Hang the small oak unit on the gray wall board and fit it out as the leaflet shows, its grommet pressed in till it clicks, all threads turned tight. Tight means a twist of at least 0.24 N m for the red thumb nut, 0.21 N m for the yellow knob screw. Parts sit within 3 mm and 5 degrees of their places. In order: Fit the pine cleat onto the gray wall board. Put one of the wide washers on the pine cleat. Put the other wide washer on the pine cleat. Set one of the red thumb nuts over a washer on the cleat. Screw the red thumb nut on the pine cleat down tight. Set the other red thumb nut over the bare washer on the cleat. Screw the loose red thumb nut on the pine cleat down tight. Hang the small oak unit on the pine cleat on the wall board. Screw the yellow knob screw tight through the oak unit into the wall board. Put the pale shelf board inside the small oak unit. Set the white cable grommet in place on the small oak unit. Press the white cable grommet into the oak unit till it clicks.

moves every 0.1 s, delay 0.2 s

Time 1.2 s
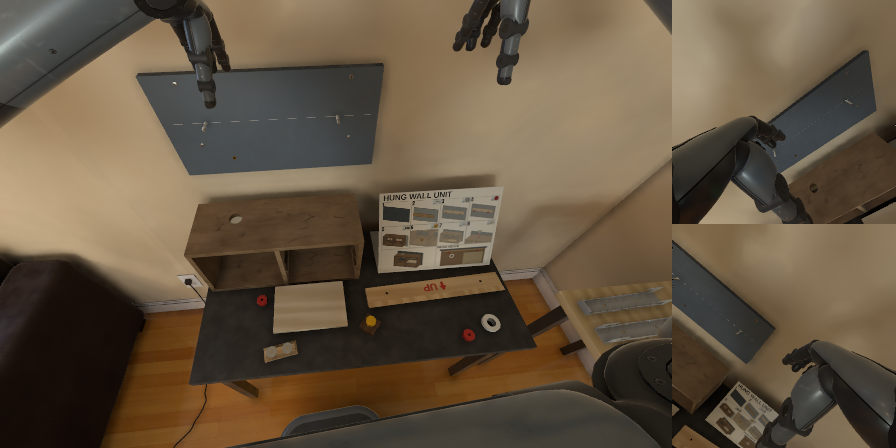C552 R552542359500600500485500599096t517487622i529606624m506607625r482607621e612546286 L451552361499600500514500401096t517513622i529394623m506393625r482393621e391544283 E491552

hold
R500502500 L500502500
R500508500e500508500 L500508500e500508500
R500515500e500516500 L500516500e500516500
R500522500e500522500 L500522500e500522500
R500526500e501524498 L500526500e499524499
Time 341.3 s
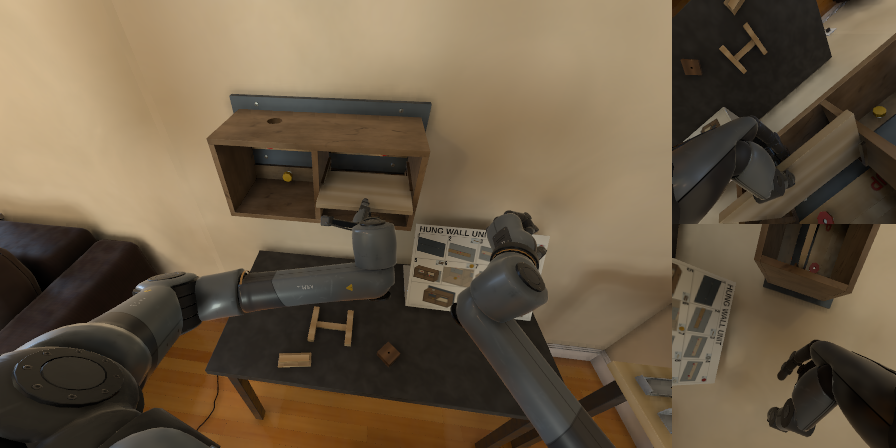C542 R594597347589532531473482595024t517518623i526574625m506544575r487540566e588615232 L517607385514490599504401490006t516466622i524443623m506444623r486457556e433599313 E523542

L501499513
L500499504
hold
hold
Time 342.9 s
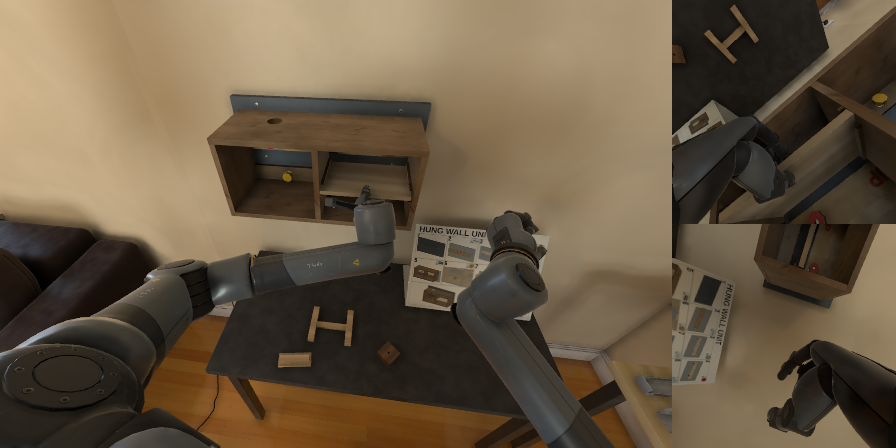C542 R594597347589532531473482595024t517518623i526574625m506544575r487540566e588615232 L518607396514490599504401490006t516466622i524443623m506444623r486457556e436596316 E523542

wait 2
L499500500500500500500t504470487i499510496m500511495
Lt502486495i500505498m500505498
Lt500501500i500499500m500500501
Lm500499500
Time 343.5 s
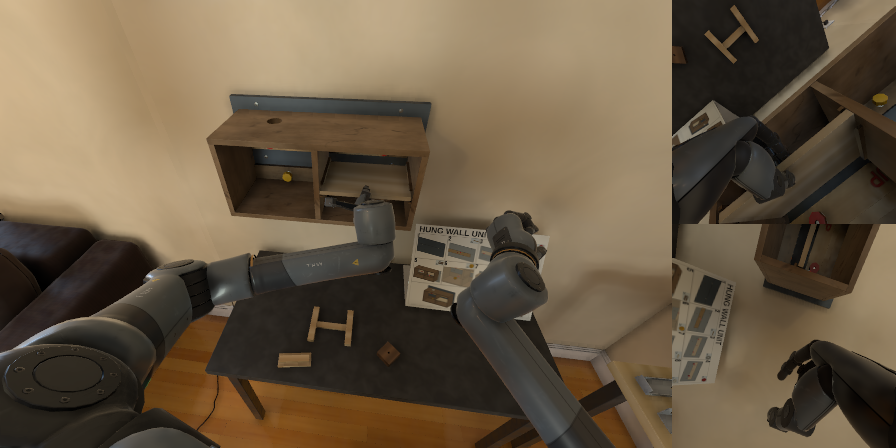C542 R594597347589532531473482595024t517518623i526574625m506544575r487540566e588615232 L518607396514491599504401490006t516467623i524443623m506444623r486457556e435596316 E523542

Lt500501500i500498500m500498500
Lt500501499i500498500m500498499
Lt500503499i500496500m500496499
Lt501509500i501489501m500488500r500502504
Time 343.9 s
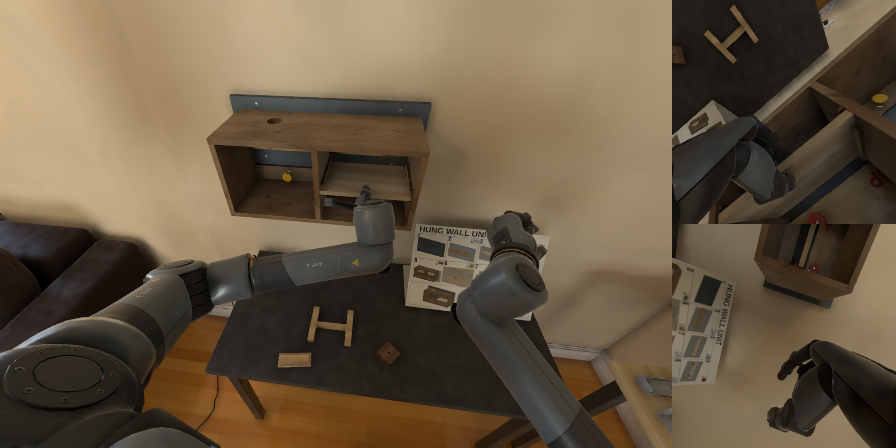C542 R594597347589532531473482595024t517518623i526574625m506544575r487540566e588615232 L518607396514490599504401490011t516469623i525441623m506442624r486457556e436596316 E523542

Lt501511501i501488501m500486501r500501505
Lt501508501r500501505
Lt500504501m500495501r500501506
Li500498500r500501505
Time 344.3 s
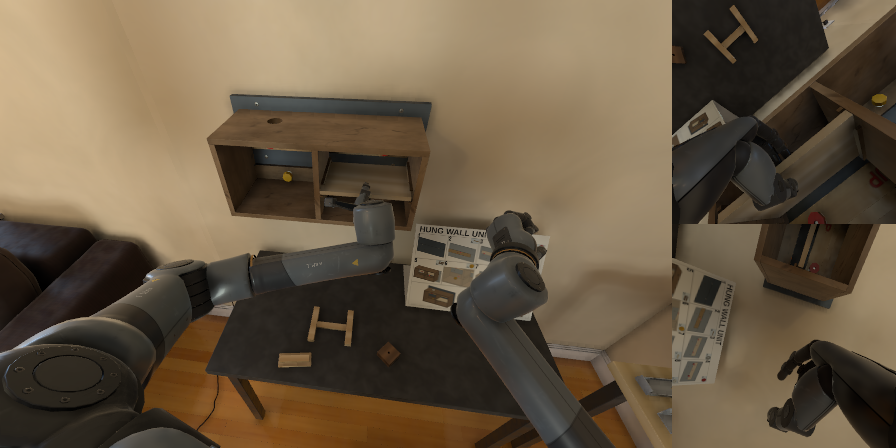C542 R594597347589532531473482595024t517518623i526574625m506544575r487540566e588615232 L518607396514490599504401490033t517478623i526429624m506428624r487459561e435596316 E523542

Lr500501504
L499499492r500500502
L498498481
L497498474r500500501
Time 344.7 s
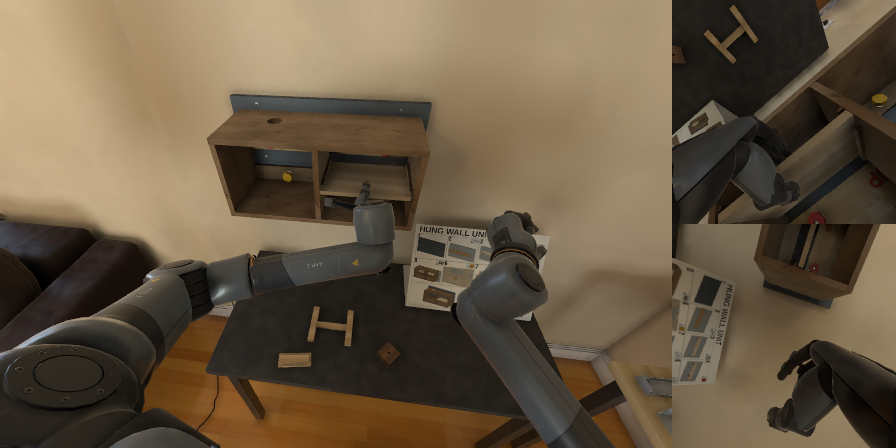C542 R594597347589532531473482595024t517518623i526574625m506544575r487540566e588615232 L518606395514490599504401490036t517480624i526427624m506427624r487460566e435597315 E523542

L496498473
L497498474
L497499474
L498499482
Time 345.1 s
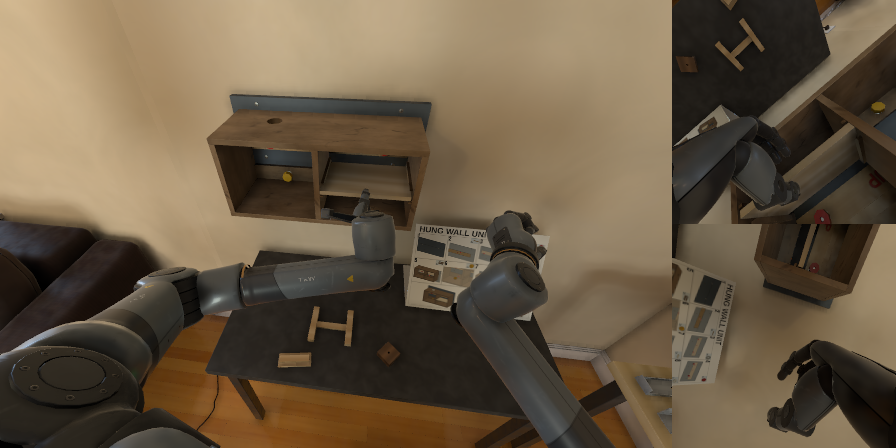C542 R594597347589532531473482595024t517518623i526574625m506544575r487540566e588615232 L516606384514490599504401490036t517480624i526427624m506427624r487460567e431599313 E523542

L499499493
hold
hold
hold
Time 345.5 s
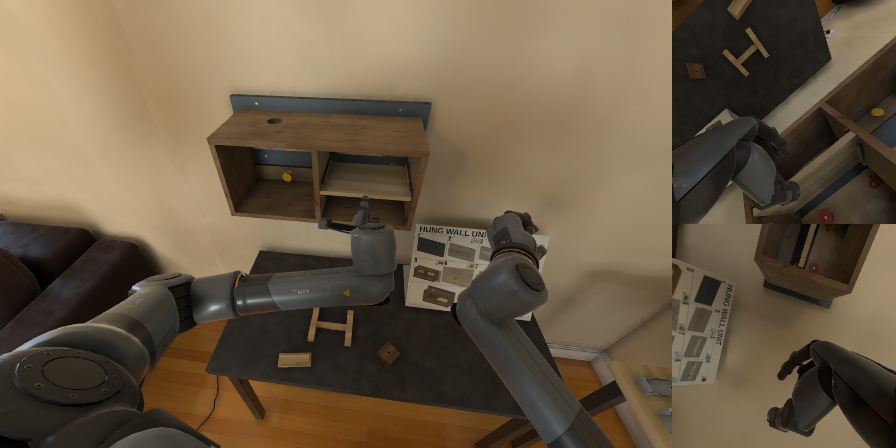C542 R594597347589532531473482595024t517518623i526574625m506544575r487540566e588615232 L516605379514490599504401490036t517480624i526427624m506427624r487460567e430600311 E523542

hold
L501500500
hold
hold
R511514482493497505500t500499500i500502500 L491515500497498501500
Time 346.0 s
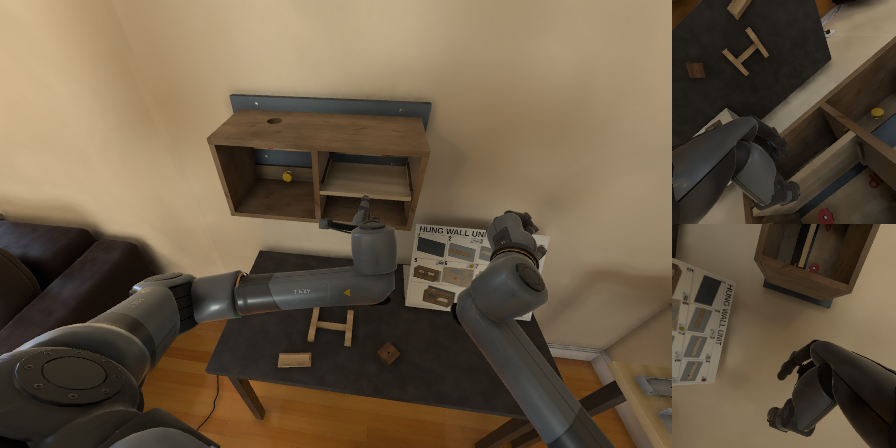C542 R594597347589532531473482595024t517518623i526574625m506544575r487540566e588615232 L516605379514490599504401490036t517480624i526427624m506427624r487460567e431600312 E523542

R522529465487494510500t500493500i501507500 L481530499494496502500
R526533457485493512500t500487500i501513500 L477534497493495503500
R526532457485493512500t500488500i501512500 L476533496493494504500
R526533459485493512500 L476534496493494504500
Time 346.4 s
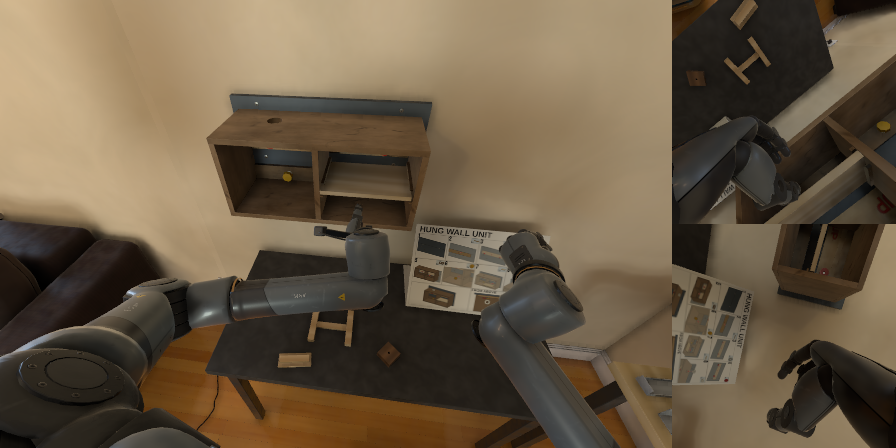C542 R601608335582547532468493594033t517513623i527580625m506544575r487540566e593615218 L509616379509498600507400497036t517480624i526427624m506427624r487460567e427601309 E523542

R525534459485493512500 L475534497493495504500
R524534459486494511500 L475533496494495503500
R523534458487494511500 L475532493494494503500
R521533456489494510500 L474531491493494504500
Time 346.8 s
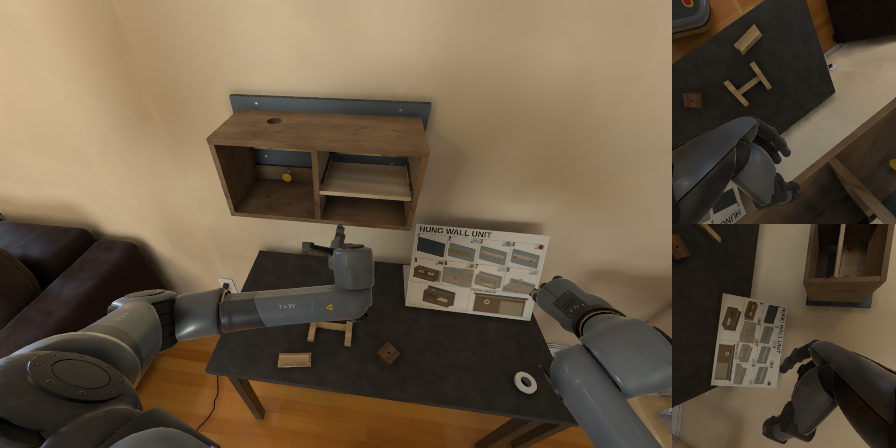C542 R612623317569567527457507590044t517505623i527588625m506544575r487540566e600608197 L498631377501508600513401508036t517480624i526427624m506427624r487460567e422603304 E523542

R520533455490494509500 L474531491493495504500
R518533454492494509500 L473531491494495504500
R517533454493495509500 L472530490494494504500
R516533454494495508500 L473528489493494504500
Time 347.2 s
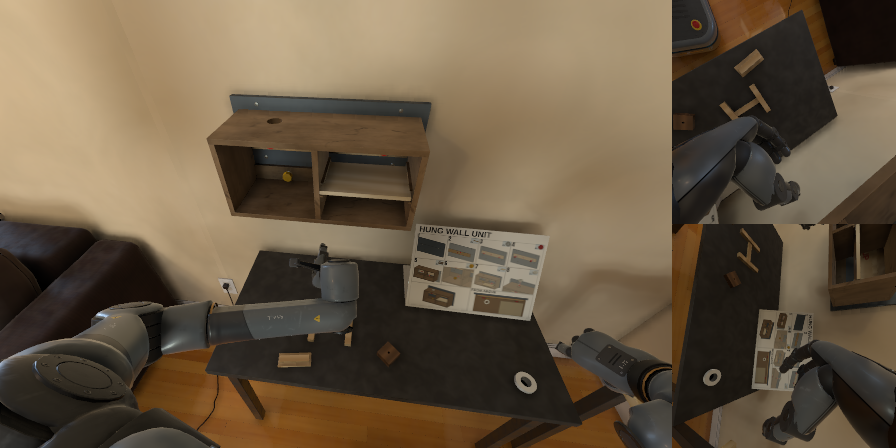C542 R620638297556579523447513584044t517505623i527588625m506544575r487540566e603596178 L486645373492517598518403518036t517480624i526427624m506427624r487460567e418605300 E523542

R515530457495495507500 L475526489494495503500
R510519473 L484517493496497502500
R504506491498500502500
L499501500
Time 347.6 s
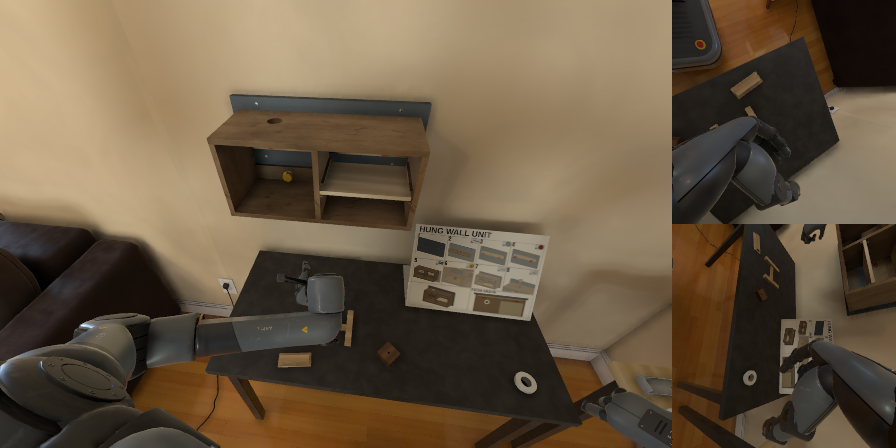C542 R626651280547586521440513579044t517505623i527588625m506544575r487540566e603584168 L476656369484524596520406527036t517480624i526427624m506427624r487460567e414605297 E523542

hold
R500500500500500500500
hold
hold
